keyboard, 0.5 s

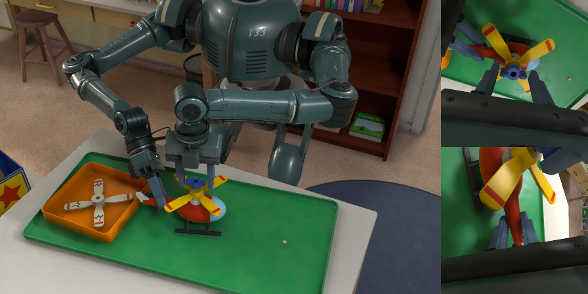R -153 789 761, 37 63 -68, -6 -71 -70, 22. L -72 713 750, 0 100 1, 99 0 -13, 52. Base. Camera 848, -2 64 77, 100 3 0

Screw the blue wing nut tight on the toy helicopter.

R> x5 L> q20
